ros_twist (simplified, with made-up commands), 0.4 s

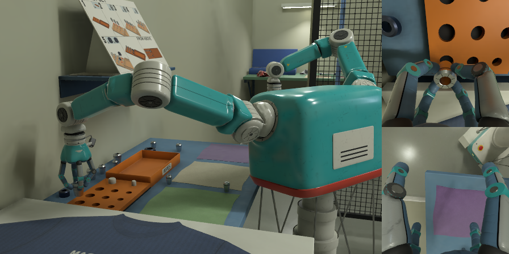R 434 -213 142, 0 0 -100, 0 100 0, 126, tips 0 -73 123, 72 0 123, 0 72 123, -72 0 123. L 300 694 73, 0 0 -100, -10 -100 0, 26, tips 0 20 122, 21 0 122, 0 -20 122, -20 0 122. Base. Camera -801 1006 488, 82 -53 -22, -54 -84 -1

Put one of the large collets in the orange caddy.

right_twist: {linear: {x: 0.000, y: 0.000, z: 0.000}, angular: {x: 0.00, y: 0.00, z: 0.00}}
right_gripper: {position: 0.126}
right_thumb: {thumb_x: 0.000, thumb_y: 0.000, thumb_z: 0.000}
right_index: {index_x: 0.000, index_y: 0.000, index_z: 0.000}
right_middle: {middle_x: 0.000, middle_y: 0.000, middle_z: 0.000}
right_ring: {ring_x: 0.000, ring_y: 0.000, ring_z: 0.000}
left_twist: {linear: {x: -0.004, y: 0.000, z: -0.022}, angular: {x: 0.00, y: 0.00, z: 0.00}}
left_gripper: {position: 0.011}
left_thumb: {thumb_x: 0.000, thumb_y: 0.000, thumb_z: 0.000}
left_index: {index_x: 0.000, index_y: 0.000, index_z: 0.000}
left_middle: {middle_x: 0.000, middle_y: 0.000, middle_z: 0.000}
left_ring: {ring_x: 0.000, ring_y: 0.000, ring_z: 0.000}
cmd_vel: {linear: {x: 0.000, y: 0.000}, angular: {z: 0.000}}
